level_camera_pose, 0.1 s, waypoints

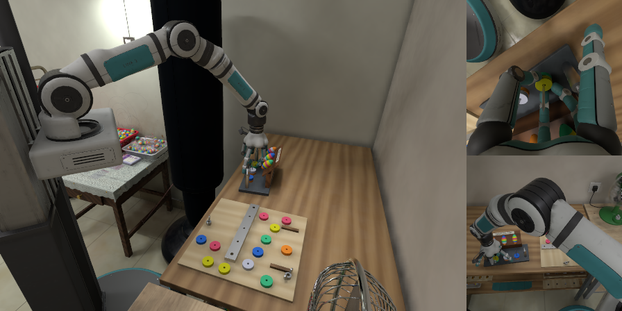R 101 572 1032, 0 100 0, 97 0 -25, 26, tips 0 -20 146, 94 -31 144, 12 17 146, -13 18 145, -91 -29 145. Camera 612, 0 46 89, 100 -1 0
R525643508500600500597500475026t500500500i500500500m500500500r500500500l500500500

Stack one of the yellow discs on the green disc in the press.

R525643508501600500597500475029t500497500i503499499m502502500r498502500l499499499
